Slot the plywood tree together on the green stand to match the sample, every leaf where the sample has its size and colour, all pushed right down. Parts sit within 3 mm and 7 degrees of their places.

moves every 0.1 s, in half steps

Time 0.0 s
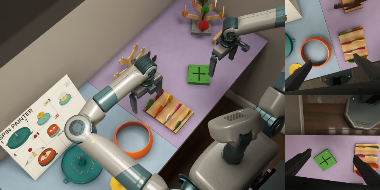C559 R582850493500600500426500433128e662748471 L495851446500600500574500567128e440799385

R504502499 L502502499
hold
hold
R510500503
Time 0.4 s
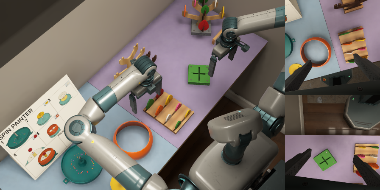C559 R582850493500600500426500433128e661748472 L495851446500600500574500567128e440800386

R513498504501502502500
R517498505
R521496506501504502500
R524496510499504502500
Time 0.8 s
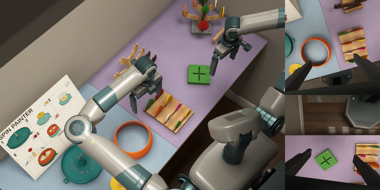C559 R584850494499600500425499433128e664750471 L495851446500600500574500567128e440800385

R528494511499506504500
R530494511501506504500
R534494512501506504500e505508504
R536496513501506504500e505508504
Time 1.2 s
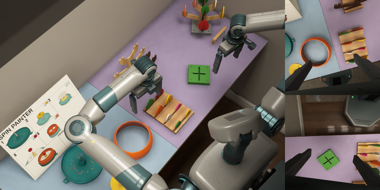C559 R587849496496600500424498436128e670753469 L495851446500600500574500567128e440800385

R538496514500506506500e508512502
R538498514498506506500
R540500512498506508500 L504500499
R541502510498506508500
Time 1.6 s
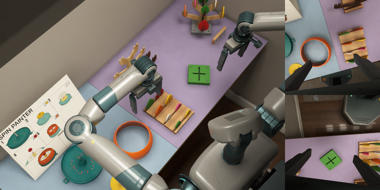C559 R593848498493600500422494438128e677757466 L495851446500600500574500567128e440800385

R539504510498506508500
R539506508498504508500e519534508
R538508507498504508500e518542510
R534512504497502510500e519550512
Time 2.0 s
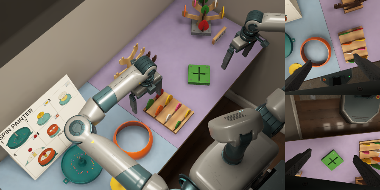C559 R598849500487599498420488441128e685764463 L495851446500600500574500567128e440799385

R530516503495500509500e518554516
R527520502495498511500e514560521
R521522500493498510500e513570527
R513524498493496510500e508580534
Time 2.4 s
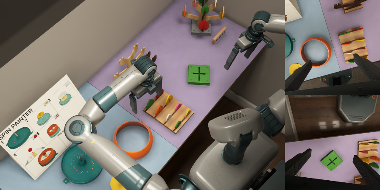C559 R602852500480598495422481441128e692772461 L495851446500600500574500567128e440799385

R506526495493494510500e504592541
R497528495495490511500e501602546
R492528493495490511500e495612551
R485528493495488511500e487614555
